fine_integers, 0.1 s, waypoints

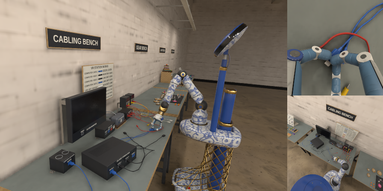R 452 219 12, 27 47 -84, 96 -6 27, 7, tips 0 -17 133, -1 -1 129, -13 11 133. Base. Camera 98 1671 702, 30 -92 -24, -95 -32 6
45196,21863,1163,-20198,-20498,-8235,700,0,-1650,13273,-114,-61,12855,-1293,1058,13277,0,0,0

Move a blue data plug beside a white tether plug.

44496,18031,2821,-20175,-20508,-8252,0,0,-846,12890,-420,-260,12664,-390,254,12677,-81,4,-4
